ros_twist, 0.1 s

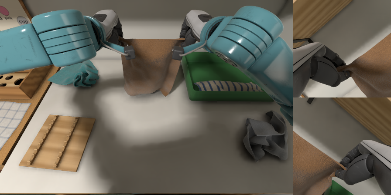R 553 -108 292, 50 11 -86, 87 0 50, 0, tips 15 43 122, 18 59 126, 4 54 124. L 554 84 292, 50 -10 -86, -87 0 -50, 0, tips 18 -44 122, 21 -58 125, 4 -57 124. Base. Head 0 52. Camera 167 0 518, 62 0 -78, 0 -100 0

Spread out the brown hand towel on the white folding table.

right_twist: {linear: {x: 0.000, y: 0.000, z: 0.000}, angular: {x: 0.00, y: 0.00, z: 0.00}}
right_gripper: {position: 0.000}
right_thumb: {thumb_x: 0.000, thumb_y: 0.000, thumb_z: 0.000}
right_index: {index_x: 0.000, index_y: 0.000, index_z: 0.000}
right_middle: {middle_x: 0.000, middle_y: 0.000, middle_z: 0.000}
left_twist: {linear: {x: 0.000, y: 0.000, z: 0.000}, angular: {x: 0.00, y: 0.00, z: 0.00}}
left_gripper: {position: 0.000}
left_thumb: {thumb_x: 0.000, thumb_y: 0.000, thumb_z: 0.000}
left_index: {index_x: 0.000, index_y: 0.000, index_z: 0.000}
left_middle: {middle_x: 0.000, middle_y: 0.000, middle_z: 0.000}
cmd_vel: {linear: {x: 0.000, y: 0.000}, angular: {z: 0.00}}
head: {pan: 0.00, tilt: 0.00}
